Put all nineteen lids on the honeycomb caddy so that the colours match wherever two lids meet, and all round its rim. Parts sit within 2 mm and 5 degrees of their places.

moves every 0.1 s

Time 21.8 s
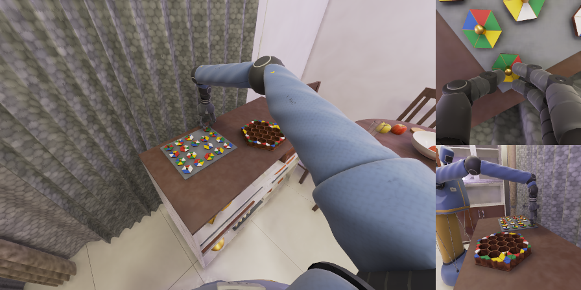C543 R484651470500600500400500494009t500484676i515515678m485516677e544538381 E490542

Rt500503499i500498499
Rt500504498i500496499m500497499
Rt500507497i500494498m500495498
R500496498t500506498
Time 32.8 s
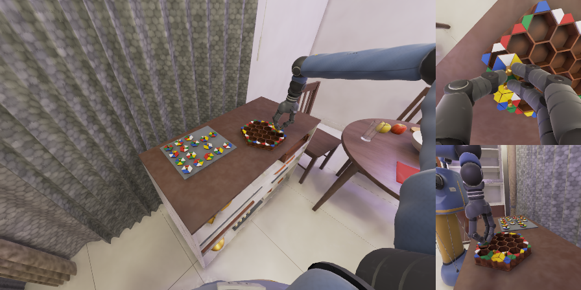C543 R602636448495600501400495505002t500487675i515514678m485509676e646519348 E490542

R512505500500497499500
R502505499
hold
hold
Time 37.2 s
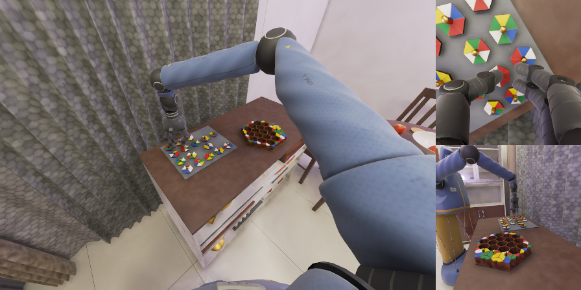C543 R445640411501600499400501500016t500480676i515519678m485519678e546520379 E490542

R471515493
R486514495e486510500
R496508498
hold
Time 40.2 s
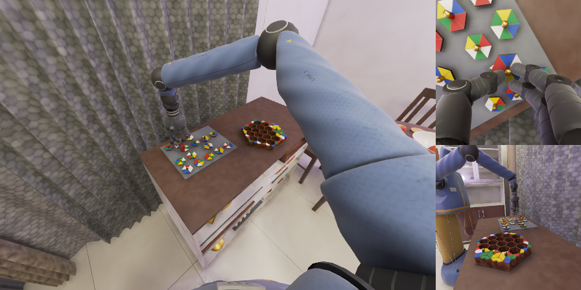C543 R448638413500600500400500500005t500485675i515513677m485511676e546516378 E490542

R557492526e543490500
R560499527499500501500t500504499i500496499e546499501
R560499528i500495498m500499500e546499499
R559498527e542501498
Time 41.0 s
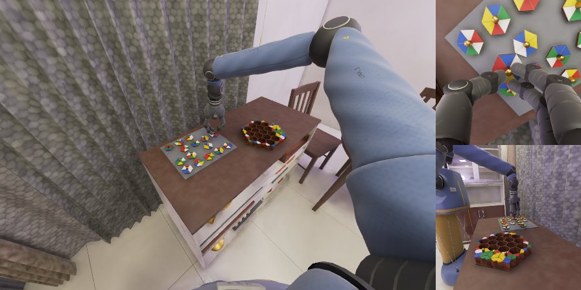C543 R498636437498600500400498500002t500486675i515513678m485509676e584514376 E490542

R559499527e531503494
R559499527500500500500m500499500e529502493
R559498526e527503493
R560498526e524505494
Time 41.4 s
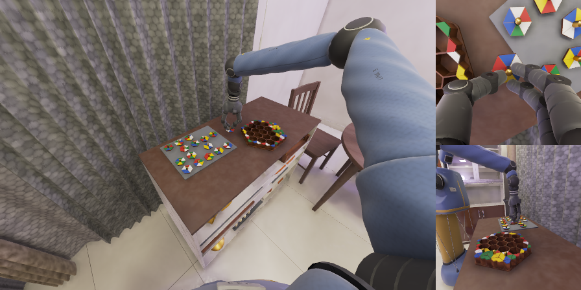C543 R526636450497600499400497500002t500486675i515513678m485508676e598514373 E490542

R559498527501500500500e521506495
R559499527e517506496
R559499527e513507497
R560498527500500500500e510507498
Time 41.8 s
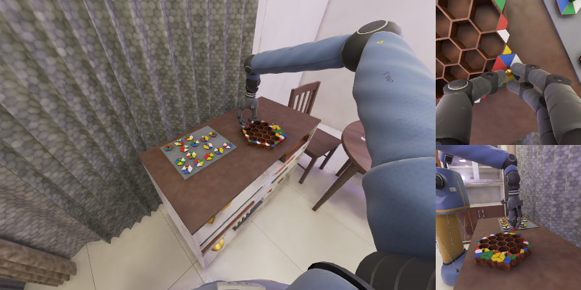C543 R548636460496600499400496500002t500486675i515513678m485508676e606516370 E490542

R559498527e506508499
R559498527e504514501
R557499525
R553499523501500500500
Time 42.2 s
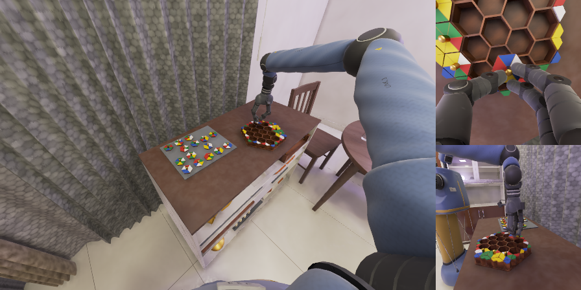C543 R573636472495600499400495500002t500486675i515513678m485508676e609519370 E490542

R542499519
R531501513
R517504507
R506506502
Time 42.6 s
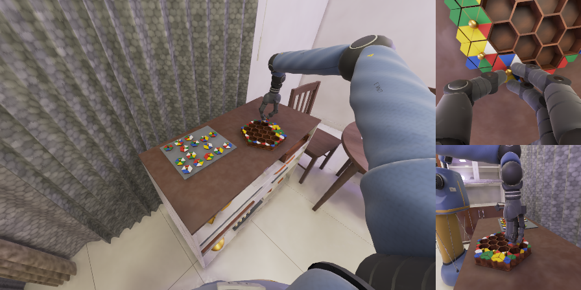C543 R588638479495600499400495500002t500486675i515513678m485508676e608523371 E490542

R501504500
R499501499
hold
hold
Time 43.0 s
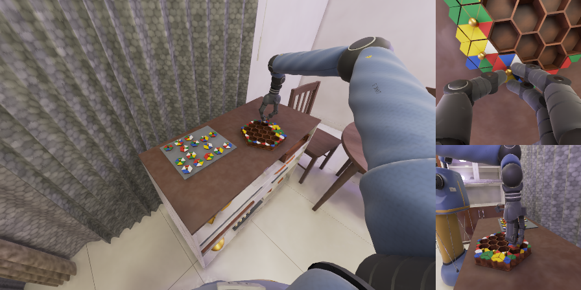C543 R588639479495600500400495500002t500486675i515513678m485508676e608524371 E490542

hold
R499498498
R498497497
hold
hold
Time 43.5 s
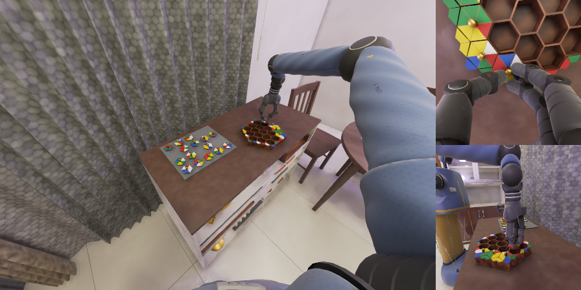C543 R587639479495600500400495500002t500486675i515513678m485508676e609524371 E490542

hold
R499507499499498500500
R499514500498497500500
R498516500
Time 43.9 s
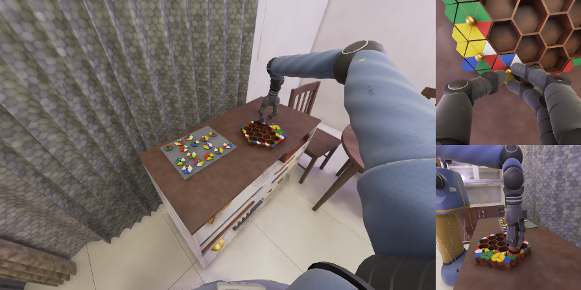C543 R587642479495600498400495497002t500486675i515513678m485508676e606526373 E490542

R498511499500499500500t500504499i500494498
R498505498t500501500i500498500
R499502498t500499500i500501500m500501500
R498501498t500498500i500502500m500503500
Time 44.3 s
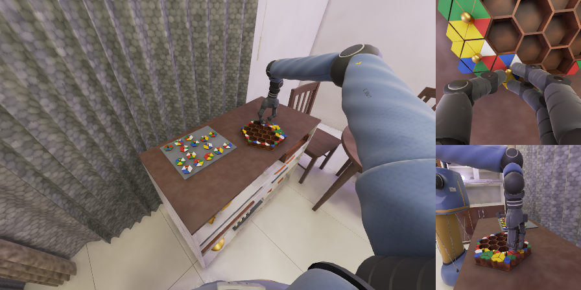C543 R587646479495600498400495496003t500485676i515514678m485508676e605529373 E490542

Rt500497499i500504499m500504500
Rt500497500m500504500
Rt500497500i500503500
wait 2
R500499498t500498500
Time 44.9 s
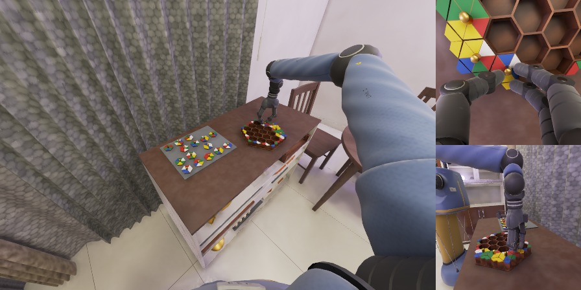C543 R587646479495600498400495496010t500482675i515518678m485512676e605529373 E490542

R501499498
hold
Rt500498501
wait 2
R499489498
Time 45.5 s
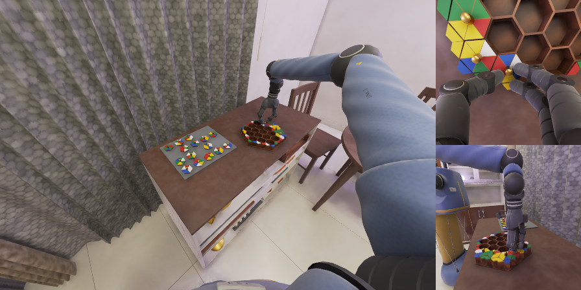C543 R587646479495600498400495496011t500482675i515518678m485512676e606529373 E490542

R498479497
R491475491t500501501m500503501
R480479483t500500501m500505501
R466486473500498500500
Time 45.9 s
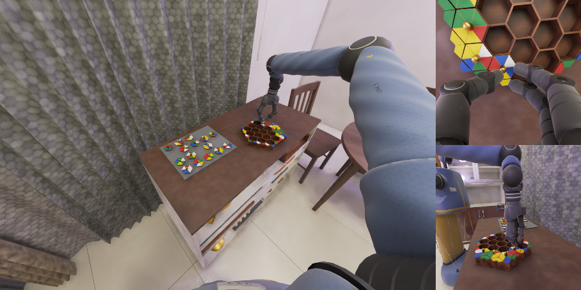C543 R583638476495600498400495496013t500481676i515518678m485514677e609523371 E490542

R455493465500497499500m500504501
R450497461500495499500
R449498460500494500500e505493496
R449497460500494500500e501493498
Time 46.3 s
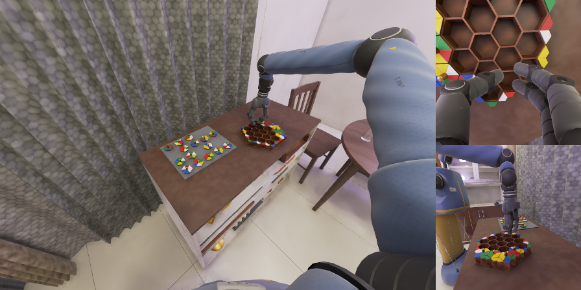C543 R567637463497600499400497491015t500481677i515518678m485518678e615518367 E490542

R449498460499494500500e497496500
R449498460499493500500e494498502
R449499460499493500500e492499503
R449498461500493500500e490498504
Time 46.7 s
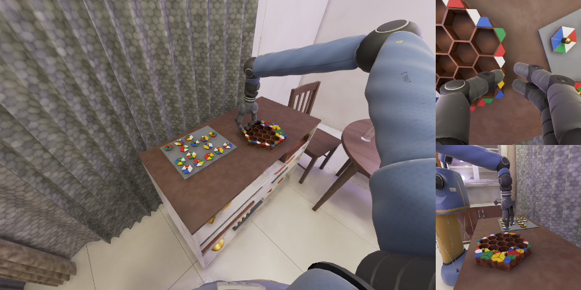C543 R543637445498600499402497481015t500481677i515518678m485518678e614515367 E490542

R450498461500494500500e488499505
R449498460499494500500e485499506
R449499460499494500500e481498507
R450499460500493500500
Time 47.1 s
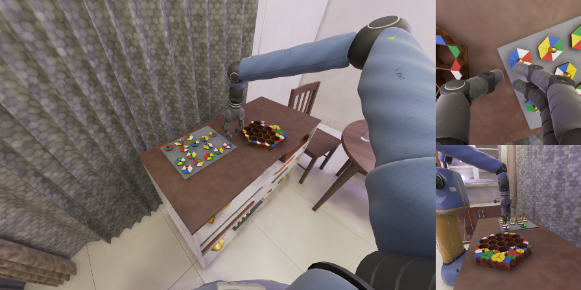C543 R522637429498600499404498472015t500481677i515518678m485518678e607513369 E490542

R450498461500493500500
R450498461500494500500
R450499460499494500500e470499509
R449499460500493500500e467498509
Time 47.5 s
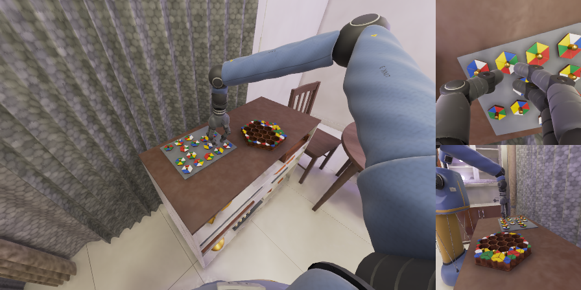C543 R502637412499600499407499463015t500481677i515518678m485518678e596512373 E490542

R450498461500493500500e464500509
R450498461500494500500e464500508
R450499460500494500500e462500507
R450500460500494500500e459502507
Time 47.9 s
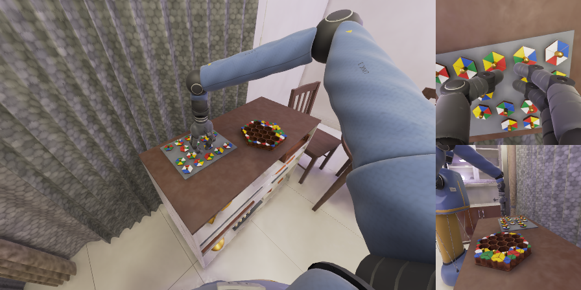C543 R481637396500600500411500454015t500481677i515518678m485518678e580511376 E490542

R451501462500494500500e458503506
R458507467500494500500e463508506
R467514473500494500500e468511505
R480517483500496500500
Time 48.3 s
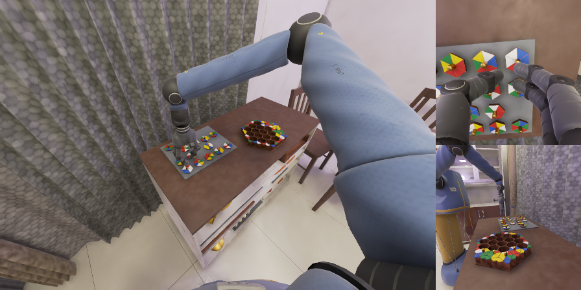C543 R464641383501600500415501447015t500481677i515518678m485518678e564513378 E490542

R491515492500498501500
R497509497500499501500
hold
hold
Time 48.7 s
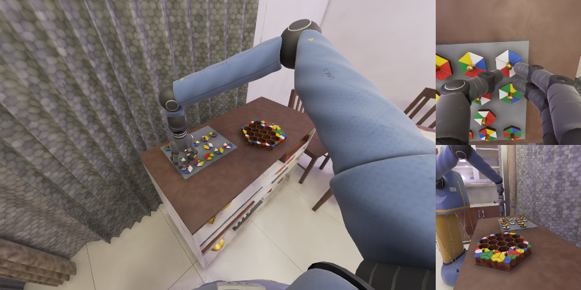C543 R461645381500600500417500445015t500481677i515518678m485518678e561516379 E490542

hold
hold
hold
R500499500
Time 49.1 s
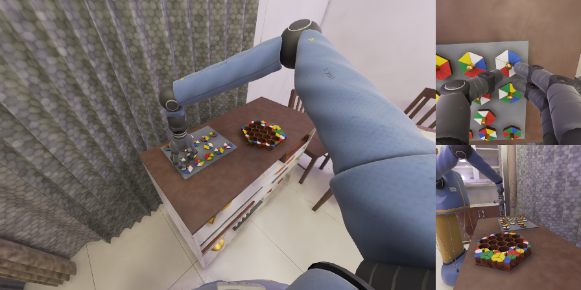C543 R461645381500600500417500445015t500481677i515518678m485518678e561516379 E490542

hold
R499499500
hold
hold
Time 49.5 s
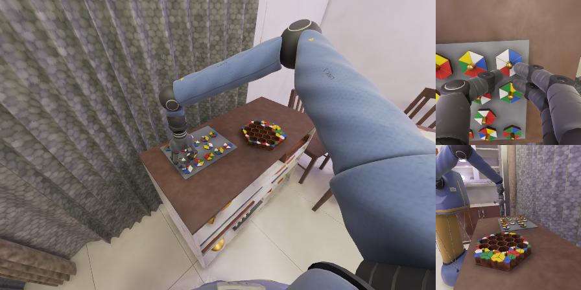C543 R461645381500600500417500445015t500481677i515518678m485518678e561516379 E490542

R499506498
R499513498t500503499i500498499m500498499
R499516498t500503500i500497500m500497500
R500513499t500502500i500499500m500499500
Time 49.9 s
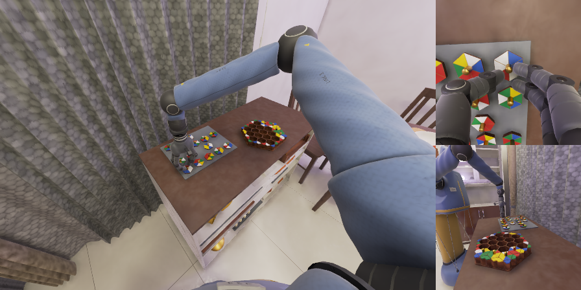C543 R461650381500600500417500445011t500483676i515516678m485516677e560519380 E490542

R500507499t500504499i500497500m500498500
Rt500503500i500496500m500496500
Ri500498500m500499500
Rt500504499i500497499m500497499
